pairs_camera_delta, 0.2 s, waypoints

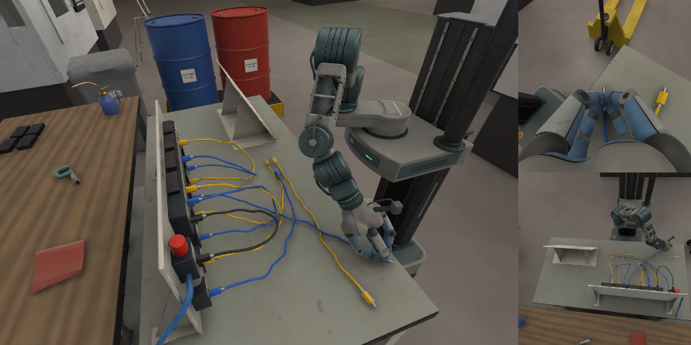R 315 205 651, 55 81 20, -83 53 14, 2, tips 0 -7 158, 9 0 159, 0 14 160, -14 0 160. Base. Camera 632, -6 -76 -65

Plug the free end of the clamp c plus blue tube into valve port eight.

position x=+0 y=-3 z=-3 grip=-2 thumb thumb_x=+0 thumb_y=+29 thumb_z=-20 index index_x=-42 index_y=+0 index_z=-34 middle middle_x=+0 middle_y=-42 middle_z=-34 ring ring_x=+43 ring_y=+0 ring_z=-33 | base forward=+0 left=+0 turn_left=+0.0
